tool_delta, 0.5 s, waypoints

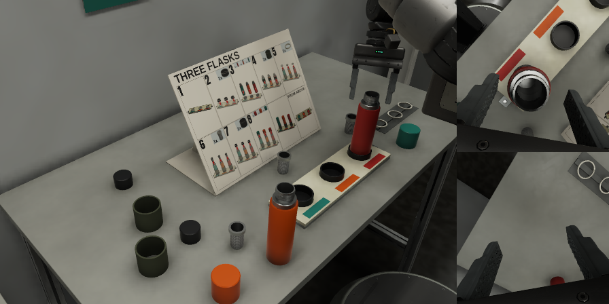R 513 416 1338, 0 100 0, 5 0 -100, 73. L 343 502 932, -9 94 -33, -96 0 27, 74. Base. Camera 687, 0 58 81, 100 0 0

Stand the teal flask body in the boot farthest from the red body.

R500500500 L485586418490490548500 B500500500
